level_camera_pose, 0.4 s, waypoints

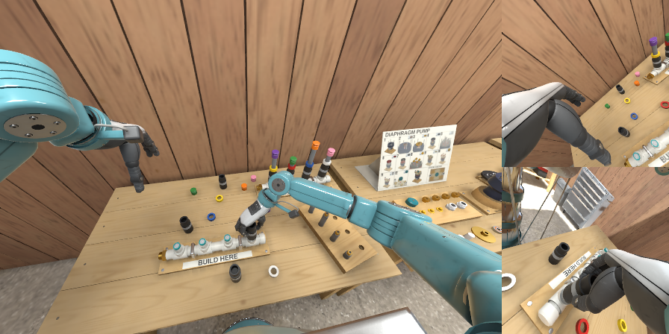R 3 575 288, 1 100 0, -93 1 -36, 32, tips 14 23 124, 22 69 125, 4 70 125. L -239 263 282, 0 100 0, 17 0 -98, 96, tips 15 12 123, 21 -106 124, 4 -106 125. Base. Camera 702, 0 68 73, 100 0 0
R501644322501600500407501464032t500500500i500500500m500500500 L440566320500600500517500402096t500500500i500500500m500500500 B500500500

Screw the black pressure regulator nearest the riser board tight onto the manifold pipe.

R500644322500600499412500548017t502513497i499491498m500494498
